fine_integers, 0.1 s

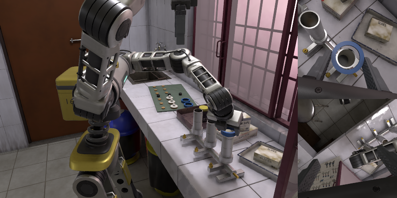R 304 -157 1396, 0 0 -100, 0 100 0, 110. L 498 -44 1025, 31 47 -83, 84 -54 0, 59. Base. Camera 267 -850 1506, -7 91 -40, 100 6 -4
30351,-15735,139581,0,-31415,-3,11000,49808,-4400,102505,-24214,-13238,-7522,5854,0,0,0

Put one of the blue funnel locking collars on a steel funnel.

30345,-15734,139585,0,-31418,-6,11000,49768,-4501,101976,-23825,-13002,-8074,4794,0,1,1
